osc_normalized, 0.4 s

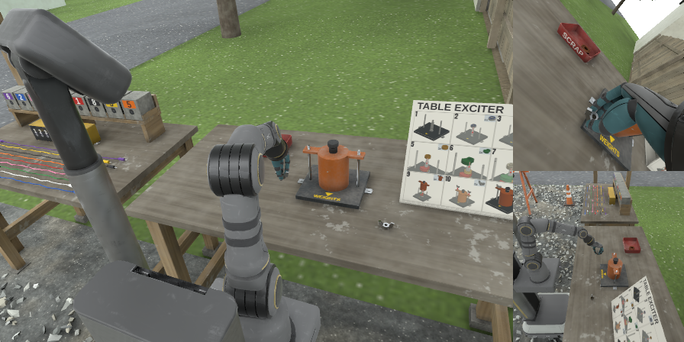R 489 104 926, -1 0 -100, 100 2 -1, 11, tips 12 26 105, 20 49 106, 5 50 105. Base. Camera -334 -270 1532, 73 41 -54, 41 -90 -13

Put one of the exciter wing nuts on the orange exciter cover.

[0.420, -0.183, 0.330, -0.001, 0.000, -0.012, 1.00, 0.000, 0.000, 0.000, 0.001, 0.006, 0.008, 0.002, 0.009, 0.004, 0.000, 0.000, 0.000]
